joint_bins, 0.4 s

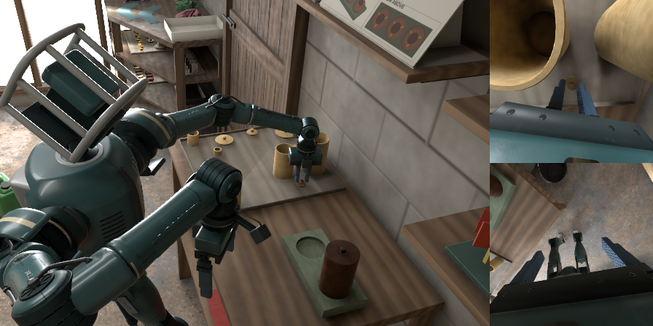R joints 126 35 -95 101 -58 100 -113, 397 -126 357, 0 0 -100, 0 -100 0, 110. L joints 71 70 -84 53 91 -77 93, 438 625 39, 0 1 -100, 94 35 0, 24. Torso joints 417. Base. Camera 598 -679 1024, -22 78 -58, 95 30 4

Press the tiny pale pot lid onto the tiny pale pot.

128 128 128 128 128 128 128 255 127 128 128 127 128 129 128 0 128 128 128 128
